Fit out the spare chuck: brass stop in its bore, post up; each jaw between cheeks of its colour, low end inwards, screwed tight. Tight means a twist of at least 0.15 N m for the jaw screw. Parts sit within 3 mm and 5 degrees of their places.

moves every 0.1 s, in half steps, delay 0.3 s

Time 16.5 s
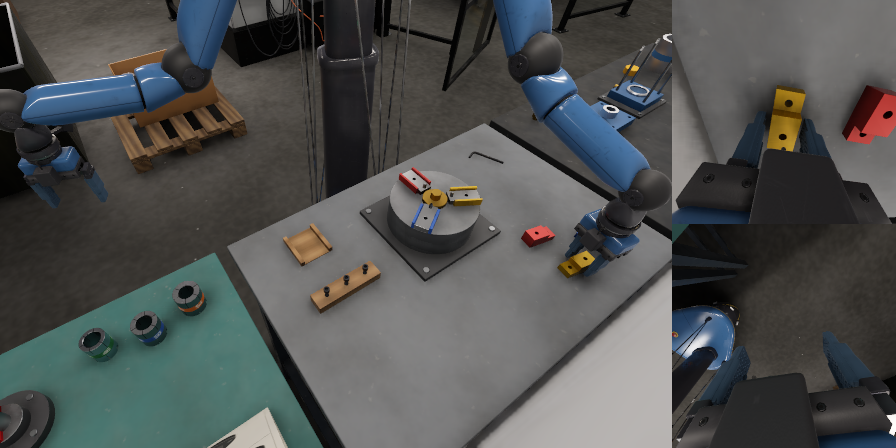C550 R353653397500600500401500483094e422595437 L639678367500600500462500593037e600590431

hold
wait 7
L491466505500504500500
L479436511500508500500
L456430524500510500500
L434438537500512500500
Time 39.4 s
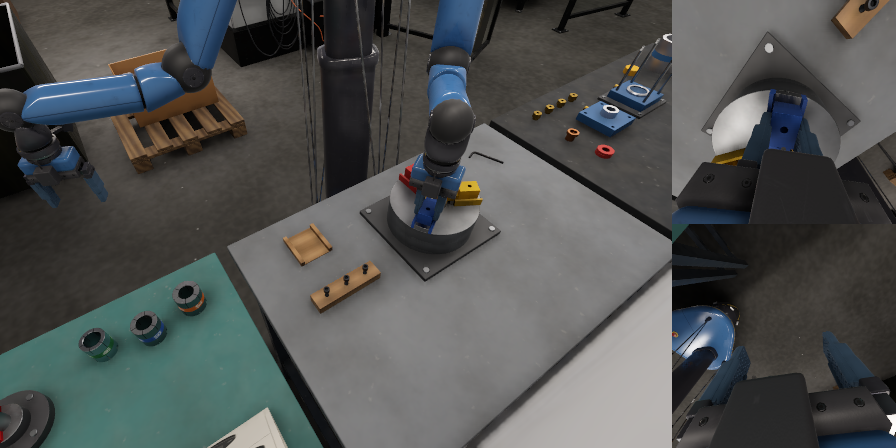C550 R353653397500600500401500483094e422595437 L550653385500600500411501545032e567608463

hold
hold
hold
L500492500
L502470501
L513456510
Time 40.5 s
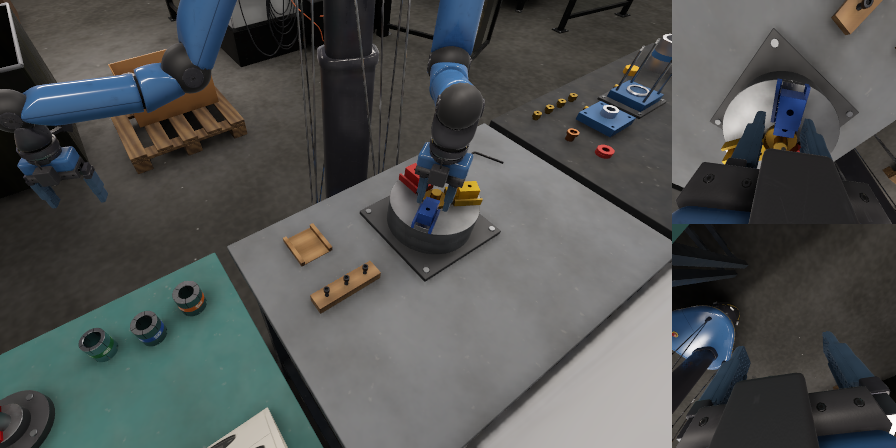C550 R353653397500600500401500483094e422595437 L556646389500600500411501545046e569609467

L583502556
L581502555
L582504558
L582508558
L583514556
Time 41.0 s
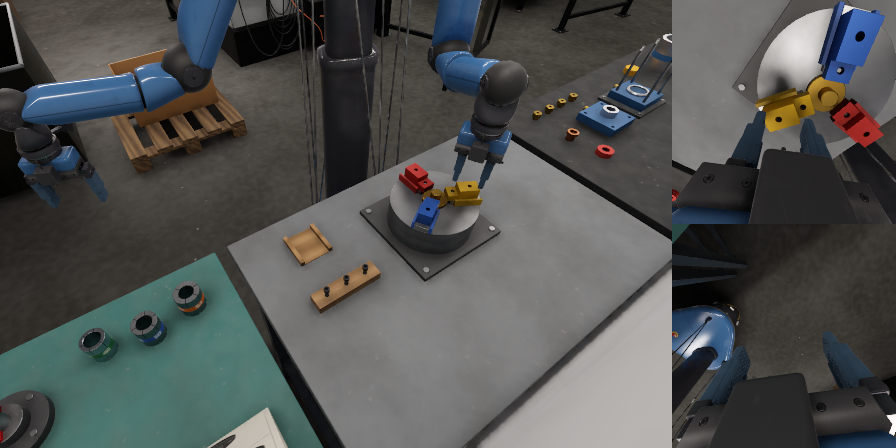C550 R353653397500600500401500483094e422595437 L577645403500600499411500545046e571609480

L583518556
L581522555
L581524555
L577524551
L564520544
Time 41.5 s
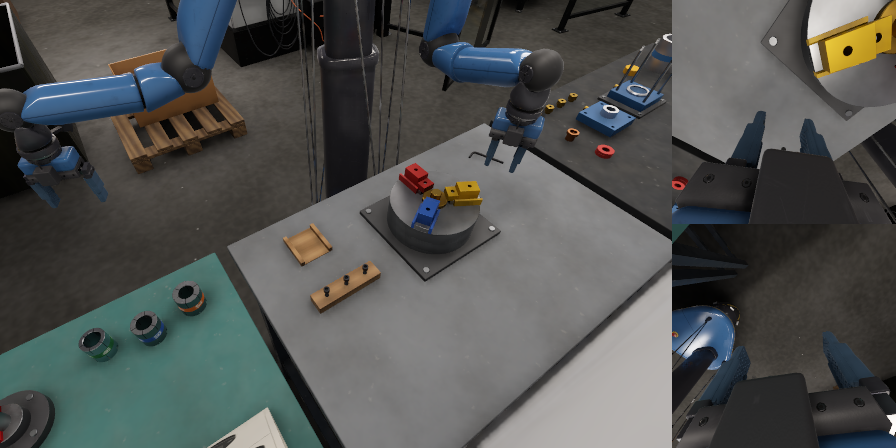C550 R353653397500600500401500483094e422595437 L602648420500600499411500545046e565609489

L548516532
L525508514
L508502503
hold
L500500500500500500500
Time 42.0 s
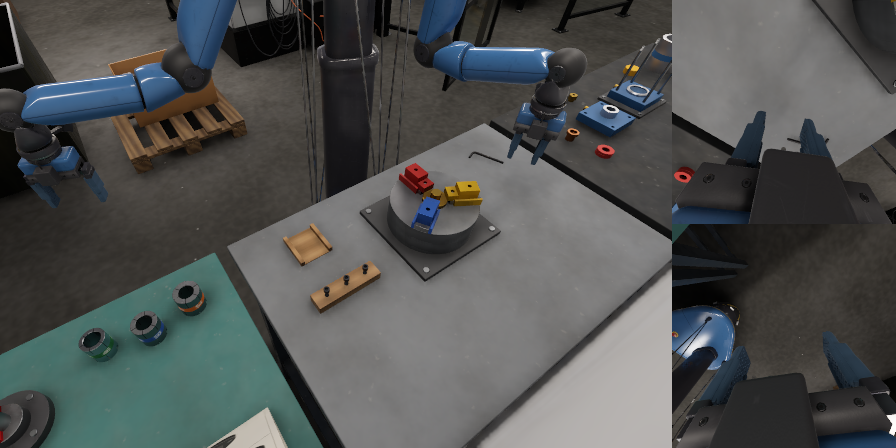C550 R353653397500600500401500483094e422595437 L618653432500600499411500545046e562609488

B498499500
B490495500
B479490500
B470486499
B467484499
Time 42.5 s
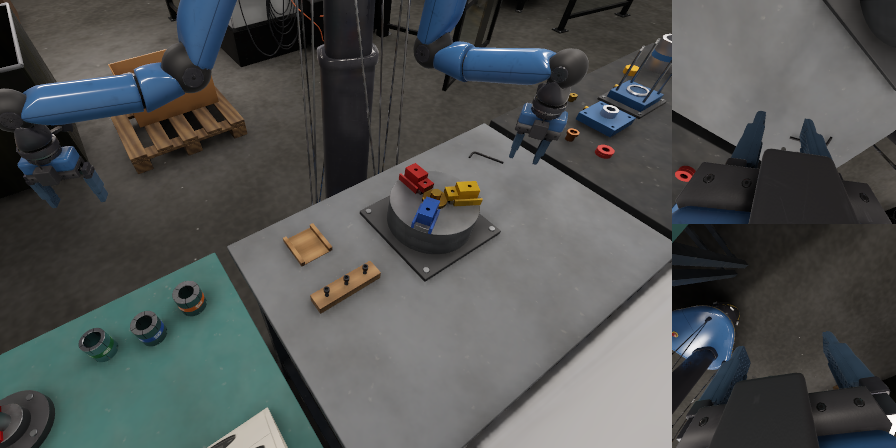C550 R353653397500600500401500483094e422595437 L619654432500600500411500545046e562609488

B470485499
B479490499
B491496500
hold
hold
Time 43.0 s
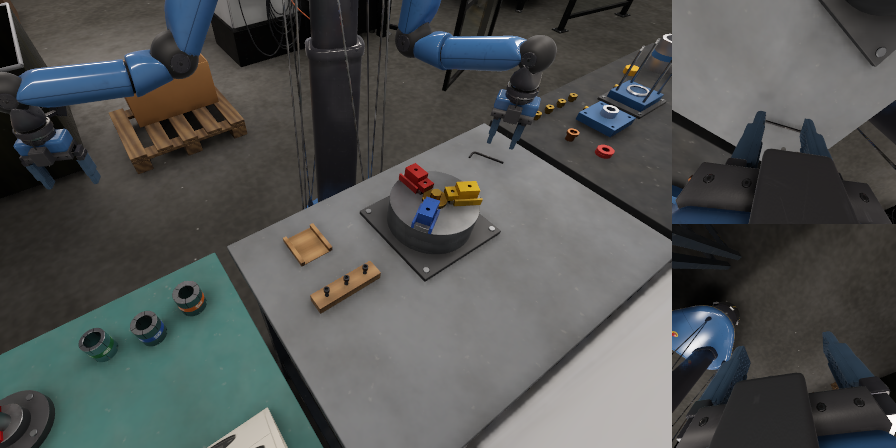C550 R342653413500600499401500484094e413595451 L607653448501600499411501545046e553609501

hold
hold
hold
hold
hold
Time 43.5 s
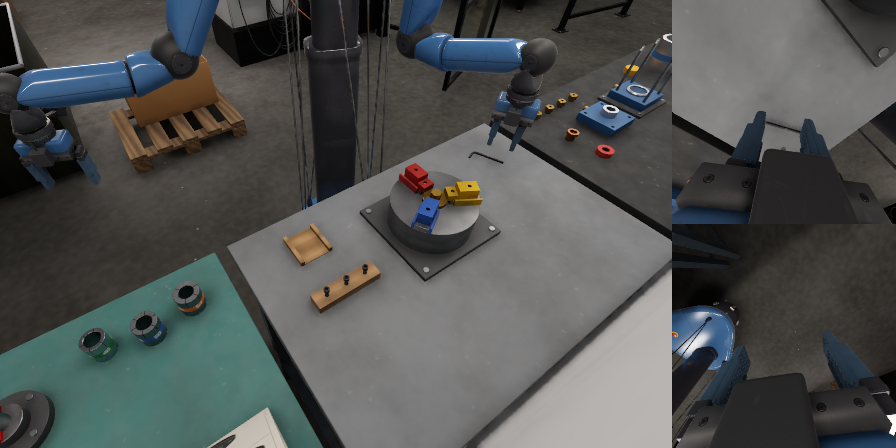C550 R343653412500600500401500483094e411595453 L609654446500600500411500545046e552609503

hold
hold
R537500488500494500460 B500500500
R567502481500486500460
R587502479500482500460
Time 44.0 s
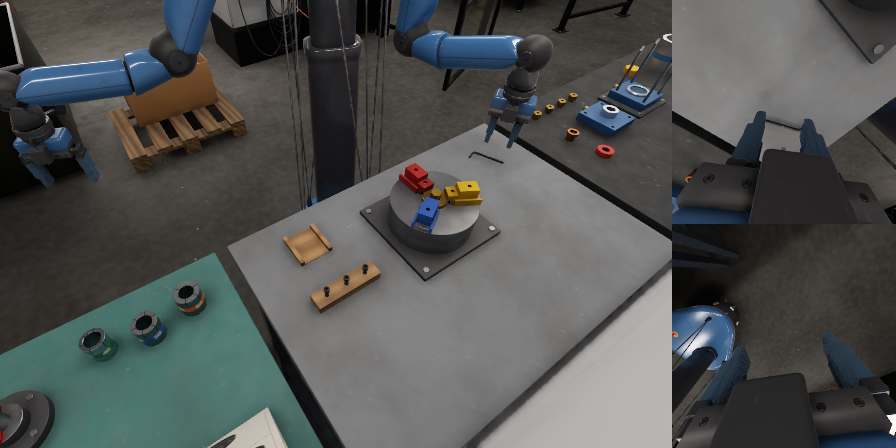C550 R342653413500600500401500484094e411595453 L608654448500600500411500545046e551609503

R595502475500480500500
R603504471500478500460
R604504467500478500467
R603504468501480498500
R600504471500480497500
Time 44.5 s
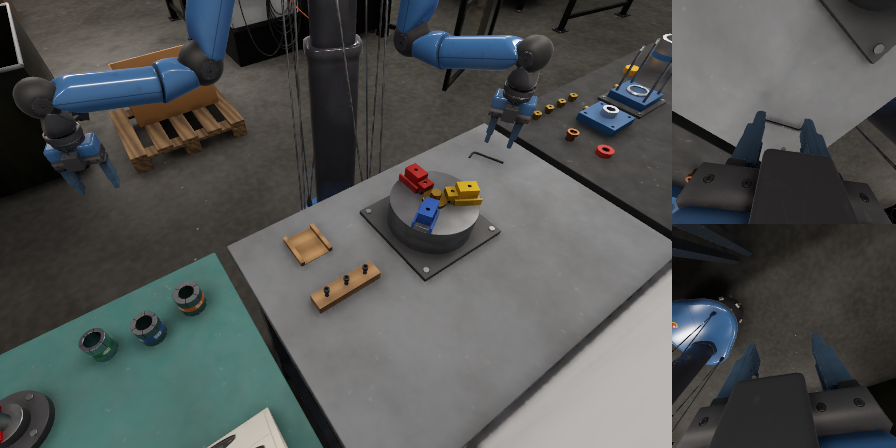C550 R362653407499600500405499469060e424602455 L607654448500600500411500545046e551609503

R599502473500478497500
R600502471500478497500
R602504470500480500500
R602504470500480500500
R602502470498480499500
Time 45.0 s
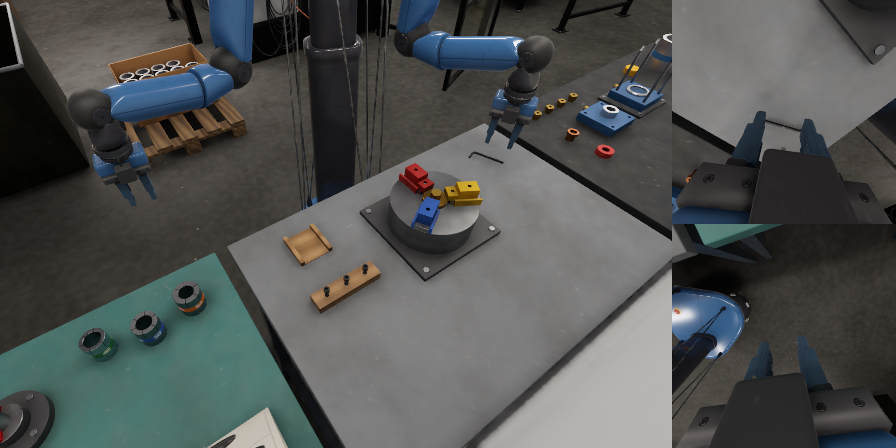C550 R391654398500600500413500450034e439607460 L608654448500600500411500545046e551609503

R602502470500480497500
R600504468501478498500
R600504468500478500500
R600504471498480499500
R602506470500480497500
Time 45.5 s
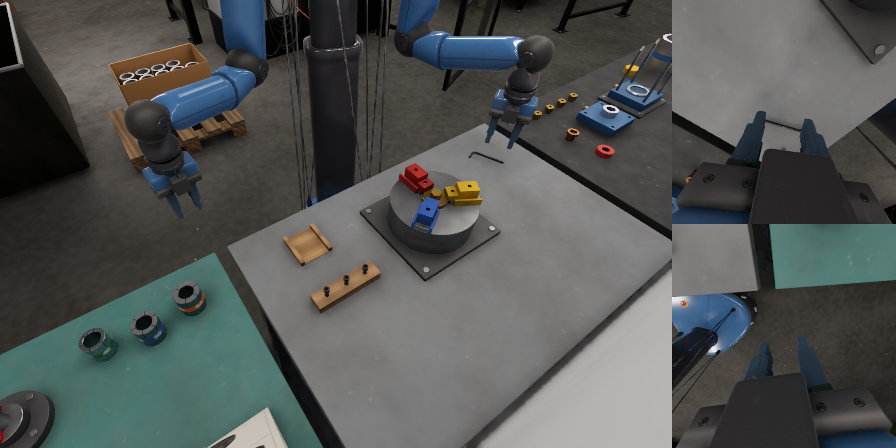C550 R419655390499600500425500434034e447608463 L608654448500600500411500545046e551609503

R600506468500478497500
R600506468498478499500
R601508467500480500500
R602510470501480498500
R600508468500480497500
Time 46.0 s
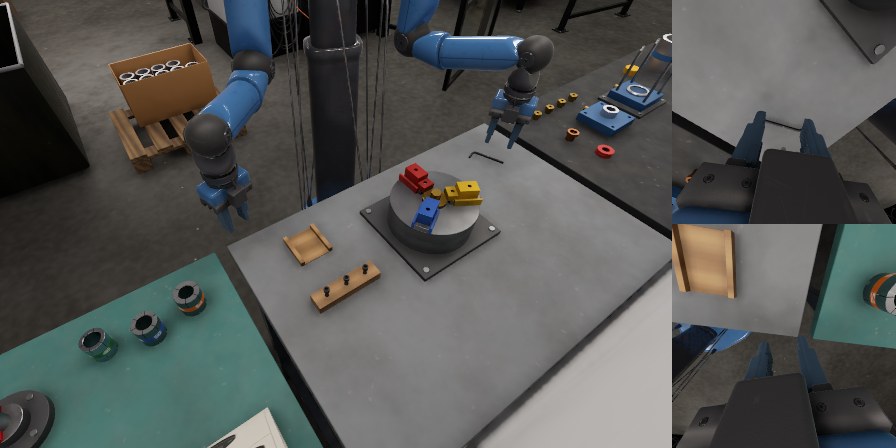C550 R450657380499600500442499419034e453608460 L608654448500600500411500545046e551609503

R600508468498480499500
R600508468498478499500
R601508467500478497500
R603508468501480498500
R602508470500480500500
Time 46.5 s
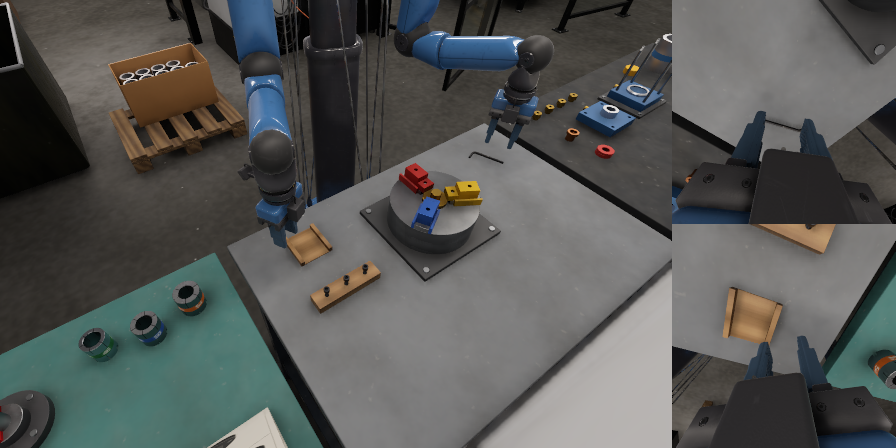C550 R475659373499600500457500410034e458606452 L608654448500600500411500545046e551609503

R600508468498480499500
R599506470500480497500
R585506475501482498500
R569504480498486499500
R540502488498492499500
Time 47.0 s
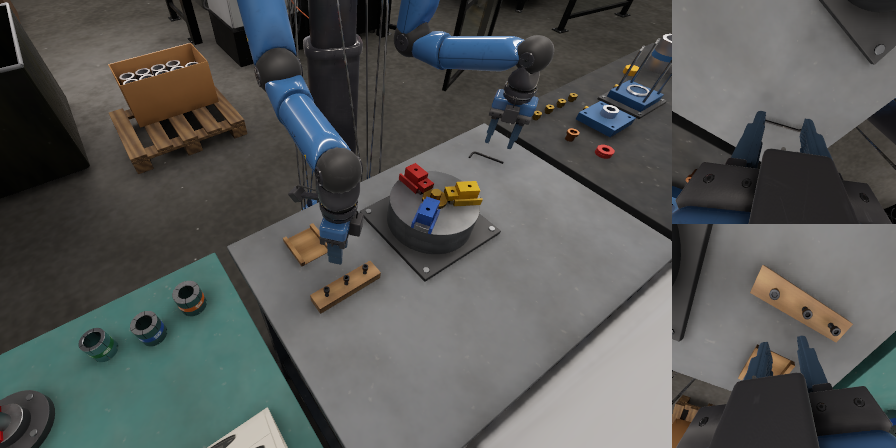C550 R504662364499600500476500403034e470599438 L608654448500600500411500545046e551609503

hold
hold
hold
hold
hold
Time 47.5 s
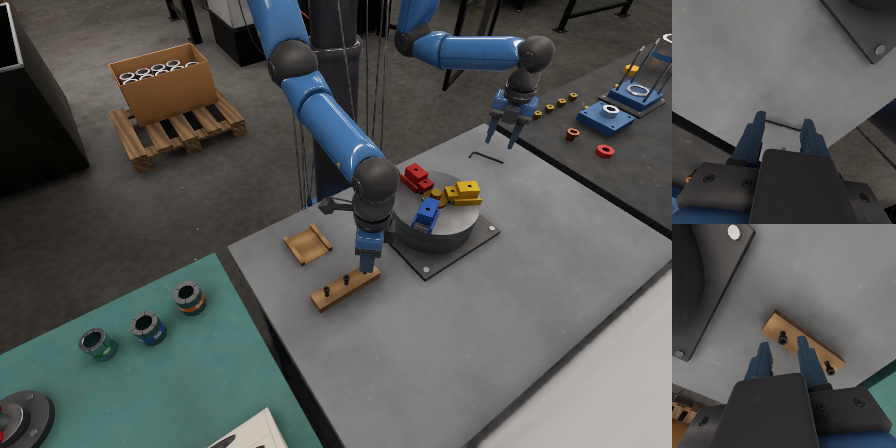C550 R516663360500600500485500401034e479591430 L608654448500600500411500545046e551609503

R499518502
R499534504
R498536503
R499530502
R500516500
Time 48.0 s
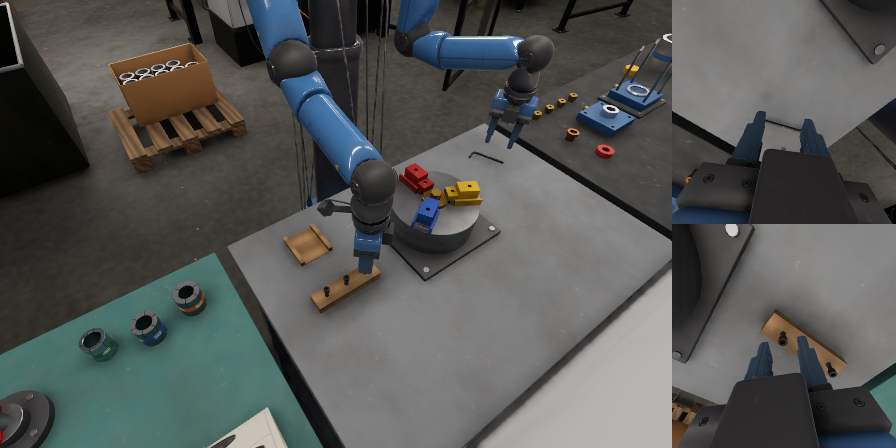C550 R516666361500600501485500401034e479591430 L608654448500600500411500545046e551609503

hold
hold
R500500500498500499466
hold
hold
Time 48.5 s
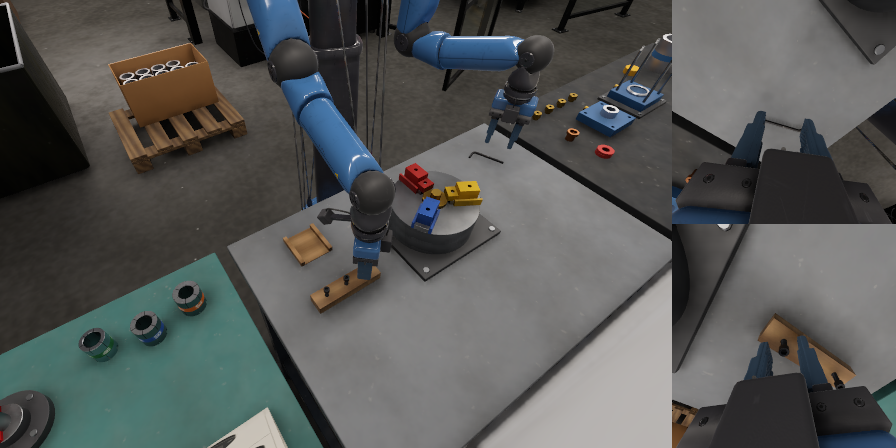C550 R516671361500600500485500401034e479590428 L608654448500600500411500545046e551609503

hold
hold
hold
hold
hold
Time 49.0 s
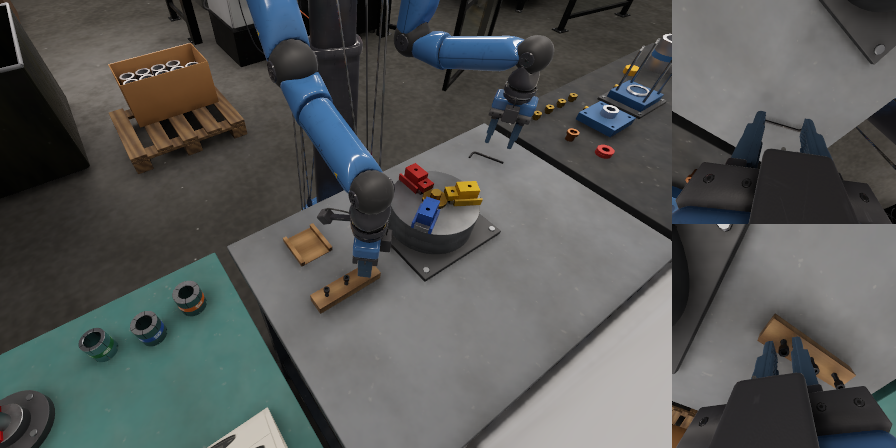C550 R516671361500600500485500401014e479591429 L608654448500600500411500545046e551609503

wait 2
R499474502
R503448502500496500500
R519434515502482501500
R536430528502466501500
R553430536500458500500
R559434541500458500500
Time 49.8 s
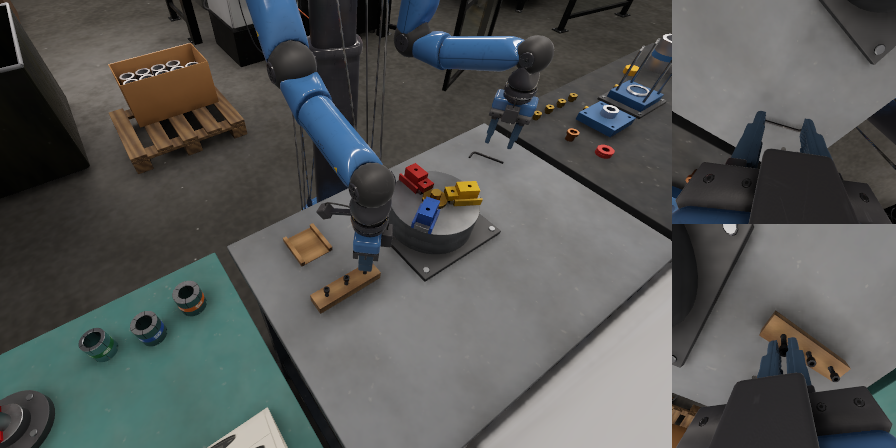C550 R516664361500600500488500401012e479593431 L608654448500600500411500545046e551609503

R563436543502458501500
R564438544502458501500
R569446548500456500500
R574456552500456500500
R577470554501456498500
